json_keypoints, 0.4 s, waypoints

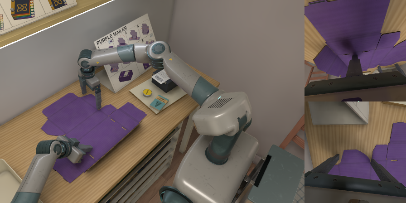R 759 -182 21, -4 1 -100, -97 23 4, 128. L 557 46 19, -4 -68 -73, 100 -7 1, 0. Base. Camera 10 509 1097, 33 -60 -73, -81 -57 10
{"right": {"points": [764.0, -182.9, 140.8, 831.2, -198.9, 17.9, 687.4, -164.9, 23.8]}, "left": {"points": [561.9, 127.5, 107.6, 567.1, 45.5, 19.5, 547.2, 46.9, 19.3]}, "base": [0.0, 0.0, 0.000]}

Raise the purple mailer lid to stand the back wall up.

{"right": {"points": [761.5, -178.7, 129.3, 828.7, -194.2, 6.4, 684.6, -161.4, 12.4]}, "left": {"points": [561.7, 125.3, 91.1, 566.3, 45.8, 0.7, 546.0, 47.2, 0.7]}}
